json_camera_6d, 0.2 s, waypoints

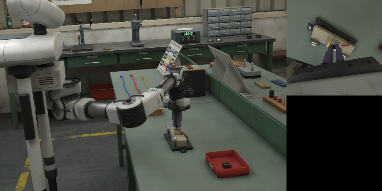R 150 126 1724, 5 96 26, 75 14 -64, 11. Base. Camera 675, -5 -96 -27
{"arm": {"position": [0.150, 0.126, 1.724], "rotation": [0.655, -0.229, 0.720, 0.754, 0.139, -0.642], "gripper": 0.011}, "base": [0.000, 0.000, 0.000]}

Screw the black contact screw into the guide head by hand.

{"arm": {"position": [0.150, 0.127, 1.724], "rotation": [0.909, -0.152, 0.389, 0.415, 0.224, -0.882], "gripper": 0.007}, "base": [0.000, 0.000, 0.000]}
